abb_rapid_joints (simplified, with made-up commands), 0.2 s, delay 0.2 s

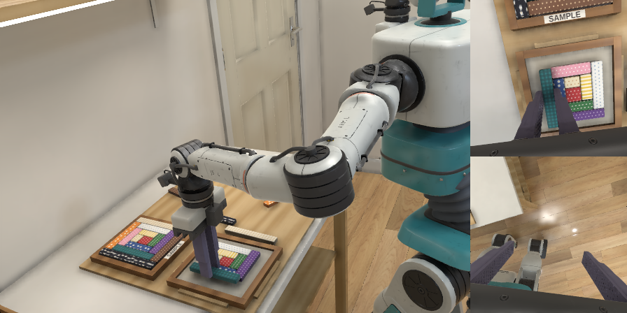R joints 115 54 -89 129 -64 98 -104, 315 -197 251, 0 0 -100, 0 -100 0, 128. L joints 97 118 -107 114 83 -82 21, 214 561 50, 0 0 -100, 42 -91 0, 21. Torso joints 353. Camera -473 916 669, 75 -50 -43, -59 -80 -11
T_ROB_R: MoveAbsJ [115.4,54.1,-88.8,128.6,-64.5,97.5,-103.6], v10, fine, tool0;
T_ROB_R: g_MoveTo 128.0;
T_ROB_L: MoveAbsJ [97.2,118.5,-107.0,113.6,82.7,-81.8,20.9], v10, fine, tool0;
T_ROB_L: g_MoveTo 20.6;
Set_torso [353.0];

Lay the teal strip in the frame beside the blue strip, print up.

T_ROB_L: MoveAbsJ [96.9,118.7,-108.2,113.7,82.0,-79.9,21.0], v30, fine, tool0;
T_ROB_L: g_MoveTo 35.6;
